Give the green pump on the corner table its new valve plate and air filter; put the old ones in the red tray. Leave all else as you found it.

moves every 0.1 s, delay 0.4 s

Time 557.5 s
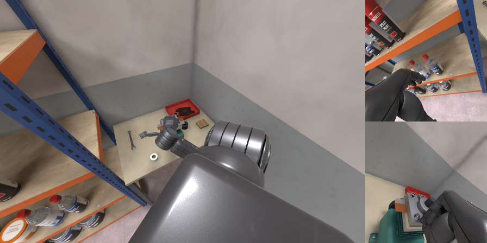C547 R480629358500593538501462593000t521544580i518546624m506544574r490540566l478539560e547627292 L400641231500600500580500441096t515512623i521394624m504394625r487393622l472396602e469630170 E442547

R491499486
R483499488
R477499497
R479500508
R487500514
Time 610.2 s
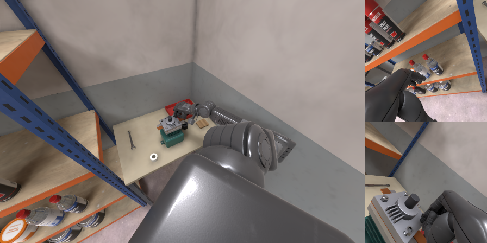C547 R486629380464591523424458549000t521544580i517548625m506544574r490540566l478539560e583597309 L400640231500600500580500441096t515512623i521394624m504394625r487393622l472396602e469630170 E442547

R500499513
R505499513i500503501
R510500511i500502501
R513500504
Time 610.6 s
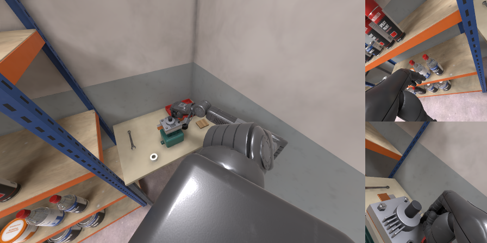C547 R483629382464591523424458549000t521544580i518546624m506544574r490540566l478539560e580598313 L400640231500600500580500441096t515512623i521394624m504394625r487393622l472396602e469630170 E442547

R514500497i500498499
R513499491i500497499
R510499488
R500499484i500497499
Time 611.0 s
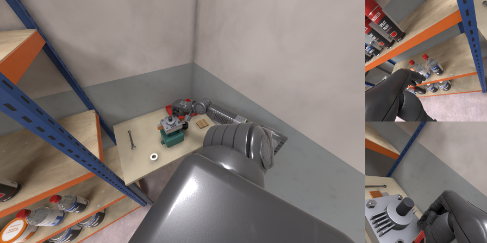C547 R486629386464591523424458549000t521544580i517551626m506544574r490540566l478539560e581595314 L400640230500600500580500441096t515512623i521394624m504394625r487393622l472396602e469630170 E442547

R489500482i500498500
R481500489i500499500
R480499498
R485499507
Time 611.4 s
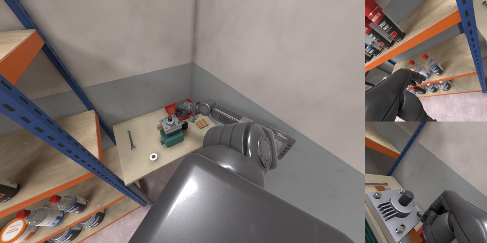C547 R489629381464591523424458549000t521544580i517548625m506544574r490540566l478539560e584594310 L400640230500600500580500441096t515512623i521394624m504394625r487393622l472396602e469630170 E442547

R492499511
R498499513
R500499513
R505499513
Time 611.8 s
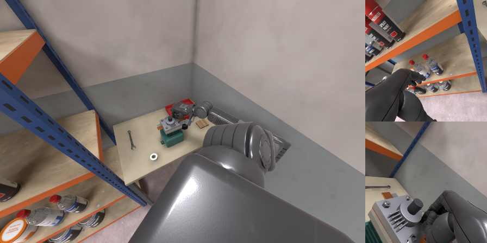C547 R484629380464591523424458549000t521544580i517548624m506544574r490540566l478539560e580598311 L400640230500600500580500441096t515512623i521394624m504394625r487393622l472396602e469630170 E442547

R510499511i500502501
R513500504
R512500499i500497499e510491496
R508500499i500496499
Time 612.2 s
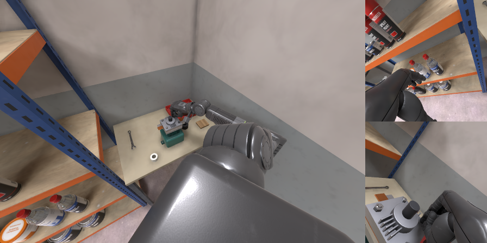C547 R484629386464591523424458549000t521544580i517550625m506544574r490540566l478539560e580597315 L400641231500600500580500441096t515512623i521394624m504394625r487393622l472396602e469630170 E442547

R502499502i500497499
hold
hold
Ri500501500
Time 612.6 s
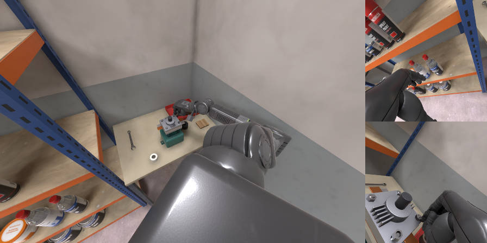C547 R488629386464591523424458549000t521544580i517548625m506544574r490540566l478539560e582593314 L400640230500600500580500441096t515512623i521394624m504394625r487393622l472396602e469630170 E442547

R499499500
hold
R502499496i500499500
R506499489
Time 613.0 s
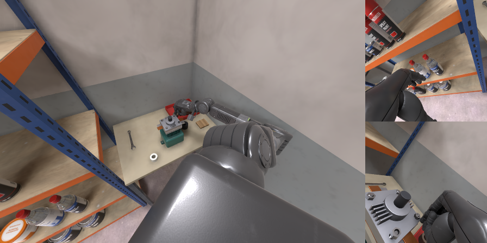C547 R488629387464591523424458549000t521544580i517547624m506544574r490540566l478539560e583593315 L400640230500600500580500441096t515512623i521394624m504394625r487393622l472396602e469630170 E442547

R504499482i500499500
R495499478i500501500
R485499483
R479499493
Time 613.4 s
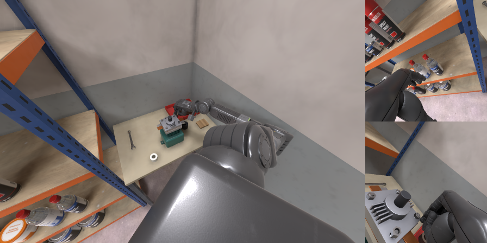C547 R489629385464591523424458549000t521544580i517547624m506544574r490540566l478539560e584593313 L400640230500600500580500441096t515512623i521394624m504394625r487393622l472396602e469630170 E442547

R481500503i500502501
R488499510i500502501
R495500512
R499499513
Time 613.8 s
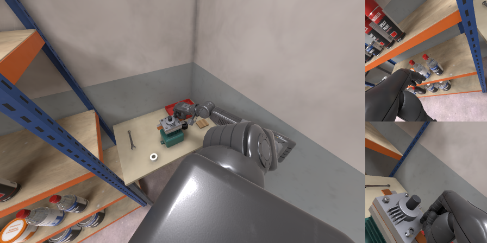C547 R485628380464591523424458549000t521544580i518546624m506544574r490540566l478539560e582597310 L400640231500600500580500441096t515512623i521394624m504394625r487393622l472396602e469630171 E442547

R503499512i499501500
R507499510
R511499506
R512499501i500498499
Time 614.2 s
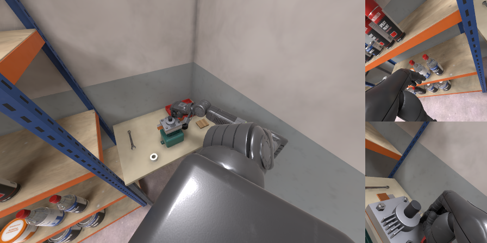C547 R483629383464591523424458549000t521544580i518548625m506544574r490540566l478539560e580597314 L400640230500600500580500441096t515512623i521394624m504394625r487393622l472396602e469630170 E442547

R513500495i500497499
R512500490i500496499
R506499485
R495499482i500497499
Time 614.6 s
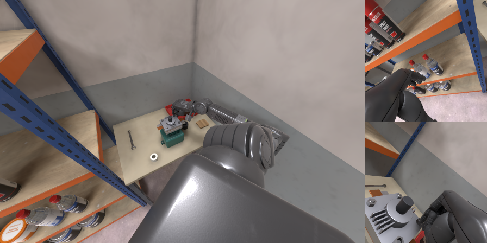C547 R487629386464591523424458549000t521544580i517551625m506544574r490540566l478539560e582594314 L400640230500600500580500441096t515512623i521394624m504394625r487393622l472396602e469630170 E442547

R485499485i500499500
R479500493
R482499503
R488499510
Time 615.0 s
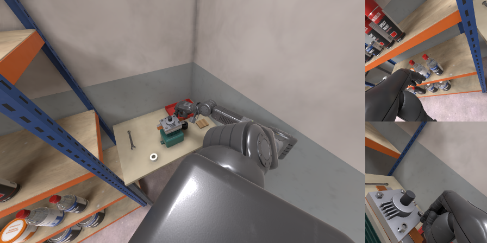C547 R489629381464591523424458549000t521544580i517547624m506544574r490540566l478539560e584594310 L400640230500600500580500441096t515512623i521394624m504394625r487393622l472396602e469630170 E442547

R495499513
R499499513
R503499513
R508499512i500503501
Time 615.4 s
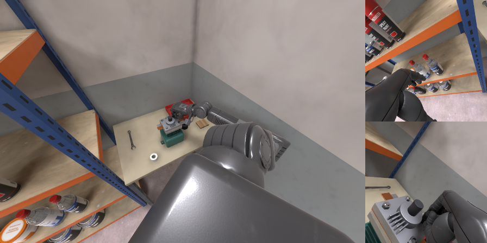C547 R483629381464591523424458549000t521544580i518546624m506544574r490540566l478539560e581598312 L400640230500600500580500441096t515512623i521394624m504394625r487393622l472396602e469630170 E442547

R512500508i500501500
R513500501
R514500494
R513500489i500497499
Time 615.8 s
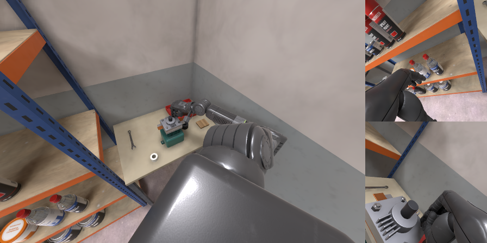C547 R484628385464591523424458549000t521544580i517550625m506544574r490540566l478539560e581595315 L400640231500600500580500441096t515512623i521394624m504394625r487393622l472396602e469630171 E442547

R507500485
R495499482
R485499485
R479499493
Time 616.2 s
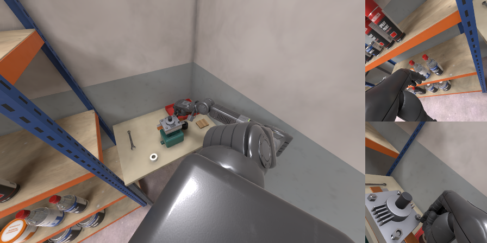C547 R489629384464591523424458549000t521544580i518546624m506544574r490540566l478539560e583593312 L400640230500600500580500441096t515512623i521394624m504394625r487393622l472396602e469630170 E442547

R482500503
R488499509
R495499512
R499499513
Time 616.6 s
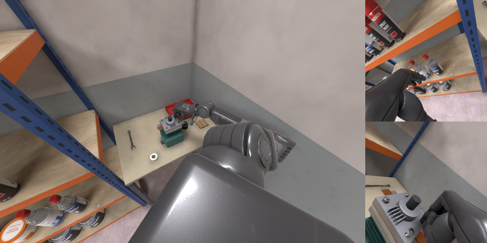C547 R486629379464591523424458549000t521544580i518546624m506544574r490540566l478539560e582597310 L400640231500600500580500441096t515512623i521394624m504394625r487393622l472396602e469630170 E442547

R503499513i500502501
R508500512i500502501
R512501507i500501500
R513501501
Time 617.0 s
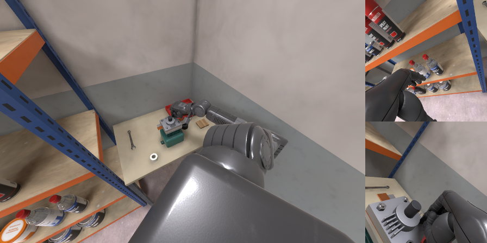C547 R483628383464591523424458549000t521544580i518546624m506544574r490540566l478539560e580597314 L400640231500600500580500441096t515512623i521394624m504394625r487393622l472396602e469630170 E442547

R514501495500500499500
R513501490i500499500
R506500485
R495499482i500502501
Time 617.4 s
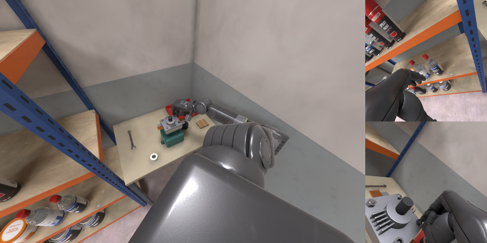C547 R487628386464591523424458549000t521544580i517548625m506544574r490540566l478539560e582594314 L400640230500600500580500441096t515512623i521394624m504394625r487393622l472396602e469630170 E442547

R485499485
R480499493
R482500503
R488500509
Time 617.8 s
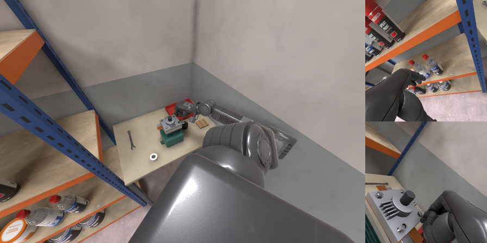C547 R489629381465591523424458549000t521544580i517548625m506544574r490540566l478539560e584594310 L400640230500600500580500441096t515512623i521394624m504394625r487393622l472396602e469630170 E442547

R495499512
R499499513
R502498512
R507499512
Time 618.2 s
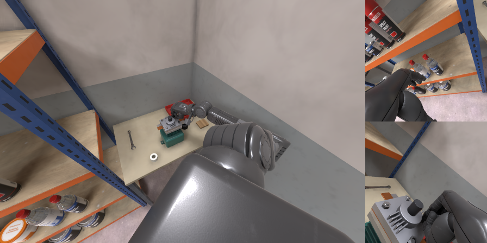C547 R483629381465591523424458549000t521544580i518548625m506544574r490540566l478539560e580598312 L400640230500600500580500441096t515512623i521394624m504394625r487393622l472396602e469630170 E442547

R511500506
R513501500i500497499
R513500494i500496499
R512499490
